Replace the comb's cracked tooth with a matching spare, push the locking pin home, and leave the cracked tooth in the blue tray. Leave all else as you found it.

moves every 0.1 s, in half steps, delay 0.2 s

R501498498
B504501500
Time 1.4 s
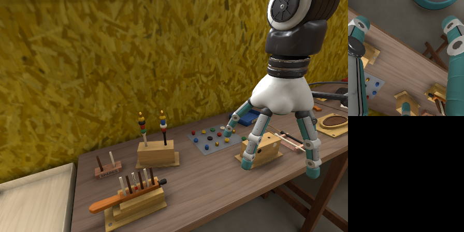C528 R547559327500600500400500494158t500410647i585472647m553573647r447573647l415472647e580428259

B513504500
B524508500
B535511500
R501502505 B542512500
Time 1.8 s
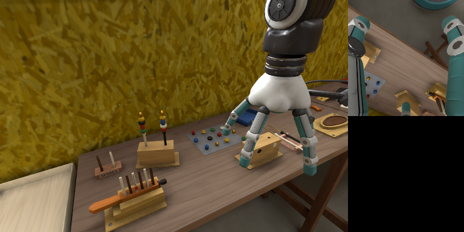C528 R546559328500600500400500494158t500410647i585472647m553573647r447573647l415472647e579428261

B544513500
B541513499
B535511499
B525507500
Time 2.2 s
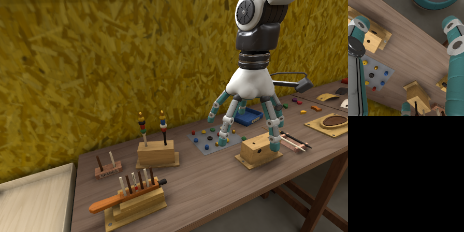C528 R540560345500600500400500494158t500410647i585472647m553573647r447573647l415472647e573428278

B513504500
hold
hold
hold
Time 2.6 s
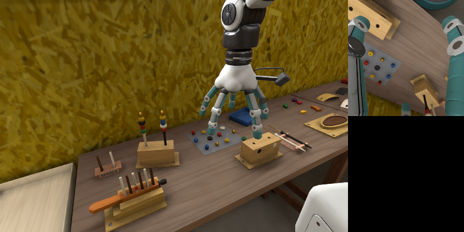C528 R536560357500600500400500494158t500410647i585472647m553573647r447573647l415472647e570427288

hold
hold
hold
hold
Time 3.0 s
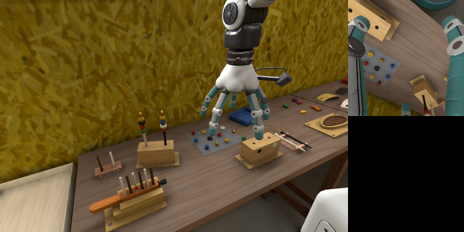C528 R536560356500600500400500494158t500410647i585472647m553573647r447573647l415472647e569428289

hold
R499500497499502502500t500502500i498501500m499498500r501498500l502501500
R493504496495506504500t500505500i495502500m497496500r503496500l505502500
R488510493490510508500t500509500i492503500m495493500r505493500l508503500
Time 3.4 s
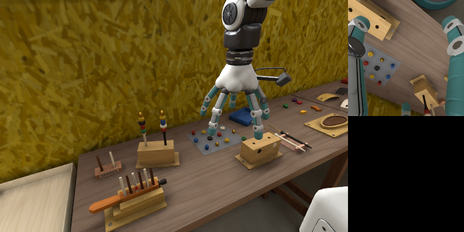C528 R536560356500600500400500494158t500410647i585472647m553573647r447573647l415472647e569428289

R480516490486514512500t500510500i490503500m494492500r506492500l510503500
R475520487481518517500t500510500i490503500m494491500r506491500l510503500
R471522485480520518500t500507500i490503500m494491500r506491500l510503500
R469524486479522520500t500506500i490503500m494491500r506491500l510503500
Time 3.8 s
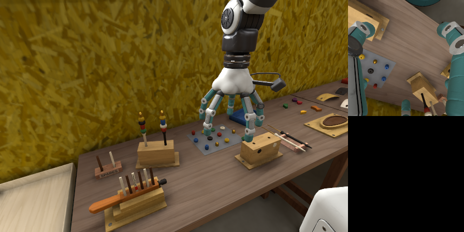C528 R532562354493599492400493503143t500420647i576476647m547564647r453564647l424476647e568429292

R468526483478522522500t500505500i490503500m493491500r507491500l510503500
R469526486478522522500t500506500i490503500m493491500r507491500l510503500
R469524486479522520500t500507500i490503500m493491500r507491500l510503500
R467524485479522520500t500508500i489504500m493491500r507491500l511504500
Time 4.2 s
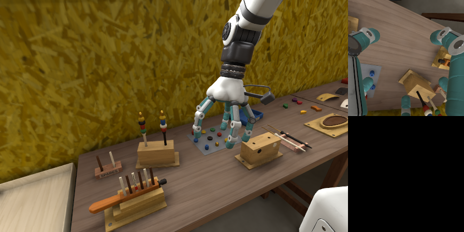C528 R525568351476595478404481521121t500428647i564479647m540554647r460554647l436479647e567434299

R468526483479522520500t500508500i489504500m493491500r507491500l511504500
R470526484479522520500t500508500i489504500m493491500r507491500l511504500
R469526486478522522500t500509500i489503500m493490500r507490500l511503500
R467524485478522522500t500509500i489503500m493490500r507490500l511503500
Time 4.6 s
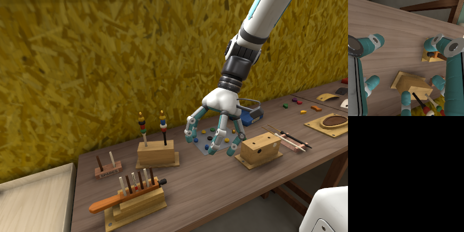C528 R517574348459586469412473540098t500438647i552483647m532544647r468544647l448483647e565439307

R468526483479522520500t500509500i489504500m493490500r507490500l511504500
R468526483479522520500t500510500i493502500m497495500r503495500l507502500
R468526483477522519500t500511500i494502500m497495500r503495500l506502500
R468526483477522519500t500512500i496501500l504501500
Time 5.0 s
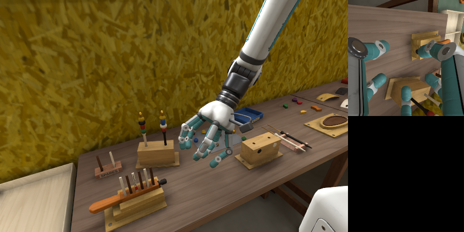C528 R509579345442573464425470558072t500448647i540487647m524533647r476533647l460487647e564446315

R468524483479522520500i498501499m499499499r501499499l502501499
R473522486482520519500t500509497i486505495m491489495r509489495l514505495
R479518488484518516500t500502500i499501500m499499500r501499500l501501500
R485512491489512510500t500503499i497501499m498498499r502498499l503501499
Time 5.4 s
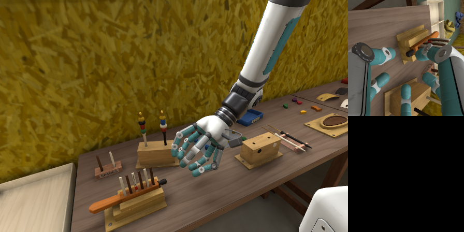C528 R501584342427558463440471574059t500461647i535489647m522530647r478530647l465489647e562455323

R491506492494508506500t500511497i490503496m494491496r506491496l510503496
R498502496498504503500t500501500i503499501m502503501r498503501l497499501
R502500497
hold
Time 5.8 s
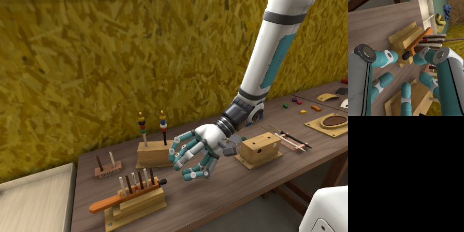C528 R497587340421550466448473581042t500469645i527492644m516522644r484522644l473492644e560460326

hold
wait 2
R502496497
hold
R504496498
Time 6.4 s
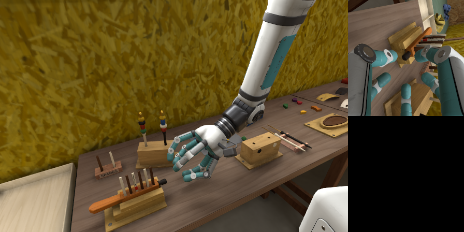C528 R498587340420550466448473581055t500464646i533489646m521529646r479529646l467489646e560461326

hold
hold
hold
R494504494t500502500i497501500m498497500r502497500l503501500
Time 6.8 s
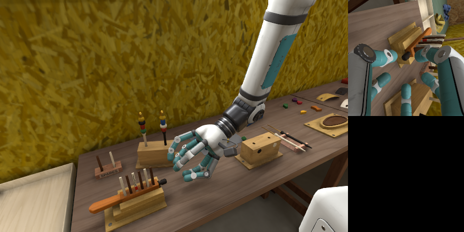C528 R498587340420550466448473581055t500464646i534489646m521529646r479529646l466489646e560460326

R486510489t500506500i494502500m496494500r504495500l506502500
R474520485t500509500i490503500m494492500r506492500l510503500
R466524482t500511500i489503500m493491500r507491500l511503500
R465522484t500506501i495501500m497496500r503495500l505501500
R473516486t500508496i488504494m492489494r507489494l512504494
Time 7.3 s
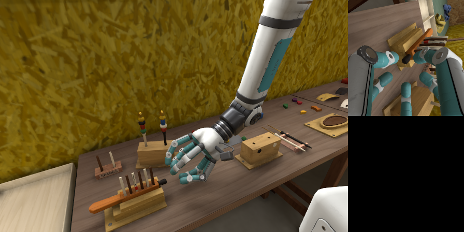C528 R495588339420550466448473581048t500468646i530490647m519526647r481526647l470490647e558462327

R481510489t500500501i499501500m499499500r501499500l501501500
R487506490t500503501i498501501m499498501r502498501l502501501
R492502493t500506497i492503496m495493496r505493496l508503496
Rt500521488i473508482m484477482r516477482l527508482
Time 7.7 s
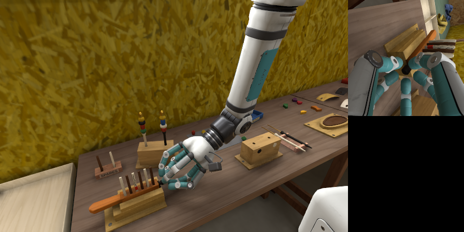C528 R488593336420550466448473581024t500479645i518494644m511515644r489515644l482494644e553466327

Rt500501500i500499500m501500500r499500500l500499500
Rt500505499i493502497m496494497r505493496l508503496
R504498498t500510495i485506490m490487490r510486490l517506489
Rt500510494i486505491m491488491r509487490l515505490
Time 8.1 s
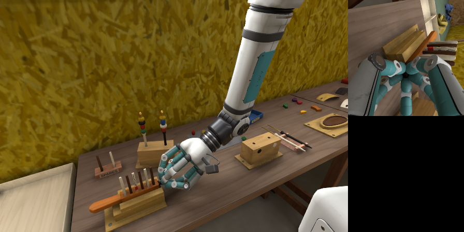C528 R487594335420550466448473581010t500486642i512496641m507510641r493510642l487495642e551466326

Rt500505497i492503495m495493495r505492495l509503495
Rt500511493i484506488m489486488r510485488l517506488
Rt500515490i478508483m486481483r514480483l523508483
Rt500516489i477508482m485481482r514479481l524508481
Rt500517488i475509480m484479479r515478479l526508479
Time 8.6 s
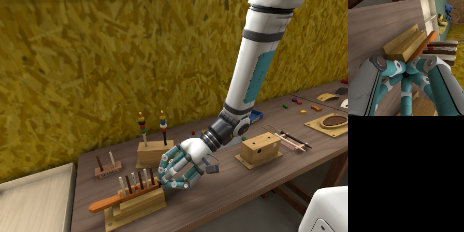C528 R487594335420550466448473581009t500487643i511496642m507510642r493510642l488496642e552466326

Rt500520485i472510475m482476475r517475475l529509475
Rt500521483i470510472m481474472r518474472l531510472
Rt500521484
R507498500
R514498504
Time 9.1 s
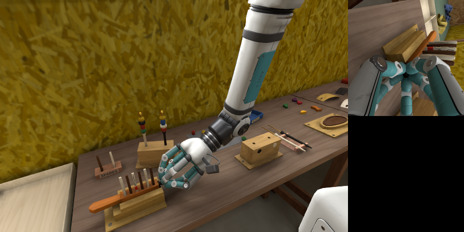C528 R487594335420550466448473581008t500488642i511496642m507509642r494510642l488496642e552466326

R527500509
R540500515
R543500514t500515488i474509476m485479477r515477476l526508476
R538498514t500517487i474510476m484479477r516477476l527508475
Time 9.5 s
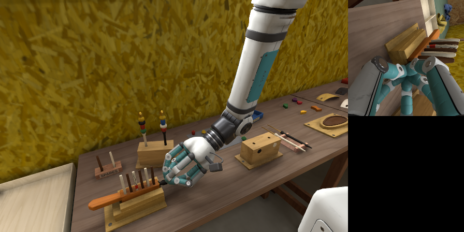C528 R490594337420550466448473581000t500492640i507496640m504505639r496507639l492498640e553466327

R531498511t500488507i511498507m506510508r493509507l490496507
R524498507500498500500t500491507i507499507m504508508r495506507l493497507
R514498504t500494506i505500505m502506506r496504506l495498505
Rt500500502i500501502m499500502r500500502l501500502
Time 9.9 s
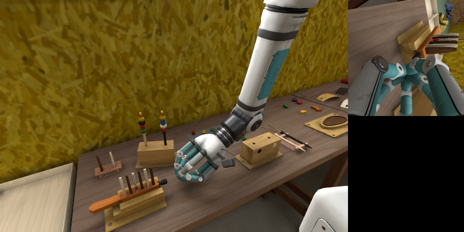C528 R497594340420550466448473581005t500489642i511495643m507507642r494509642l489497643e559467329

Rt500504500i496502500m498497500r502497500l504501500
Rt500505500i496501500m497496500r503496500l504501500
Rt500504500i495502500m497496500l505502500
Rt500505500i495502500m497496500r503496500l505502500
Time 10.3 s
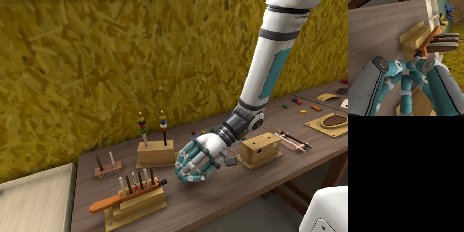C528 R498594340421550465448473581010t500486646i513496647m507510646r492511646l488496647e560467330

Rt500505500i494502500m496494501r504495500l506502500
Rt500506499i492502501m495493501r505494501l508502501
R499498497t500499499i500500498m499499500r500500498l502500500
R494498494t500495498i504499497m503505496r497503497l495498497
